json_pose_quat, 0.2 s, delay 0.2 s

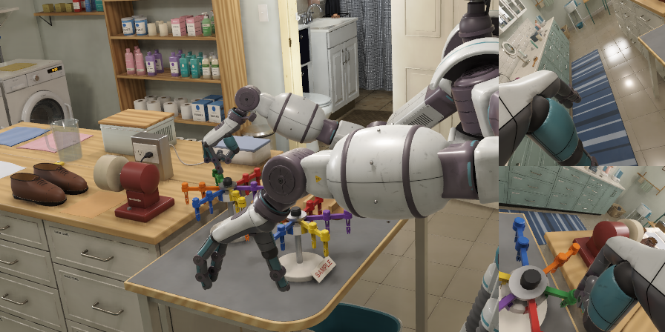R 840 -273 198, 0 1 -100, 90 43 0, 0, tips 30 54 100, 26 59 154, 9 55 93. L 422 601 334, 0 0 -100, -100 0 0, 119, tips 21 14 152, 30 -130 154, 6 -130 154. Base. Camera 2 1582 952, 35 -87 -35, -94 -33 -9
{"right": {"position": [0.840, -0.273, 0.198], "rotation": [0.003, -0.533, -0.846, -0.004], "gripper": 0.000, "thumb": [0.030, 0.054, 0.100], "index": [0.026, 0.059, 0.154], "middle": [0.009, 0.055, 0.093]}, "left": {"position": [0.422, 0.601, 0.334], "rotation": [0.001, 0.707, -0.707, -0.001], "gripper": 0.119, "thumb": [0.021, 0.014, 0.152], "index": [0.030, -0.130, 0.154], "middle": [0.006, -0.130, 0.154]}, "base": [0.000, 0.000, 0.000]}

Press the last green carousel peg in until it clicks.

{"right": {"position": [0.840, -0.273, 0.211], "rotation": [0.004, -0.532, -0.847, 0.001], "thumb": [0.030, 0.055, 0.099], "index": [0.026, 0.060, 0.154]}, "left": {"position": [0.423, 0.601, 0.336], "rotation": [0.000, 0.707, -0.707, -0.001]}}
